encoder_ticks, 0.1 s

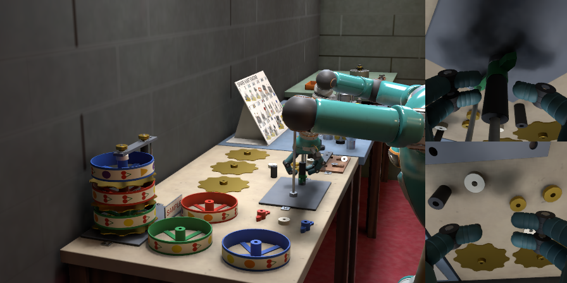R joints 83 79 -37 123 82 -96 -27, 492 -250 93, 27 0 -96, 0 100 1, 28, tips 0 -23 128, 12 23 129, -12 23 129. L joints 119 55 -84 120 -96 64 130, 452 3 44, 17 -28 -94, 81 59 -3, 31, tips 0 26 131, 12 -22 130, -12 -23 131. Torso joints 365. Base. Camera 82 1750 597, 35 -90 -24, -93 -36 -1
2993,2944,1624,3451,2977,959,1736,28,0,-23,128,12,23,129,-12,23,129,3405,2678,1087,3416,952,2773,3529,31,0,26,131,12,-22,130,-12,-23,131,365,0,0,2048

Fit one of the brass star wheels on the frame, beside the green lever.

2993,2944,1624,3451,2977,959,1736,36,0,-27,129,12,26,130,-12,26,130,3405,2678,1087,3416,952,2773,3529,36,0,27,130,12,-26,130,-12,-26,131,365,0,0,2048
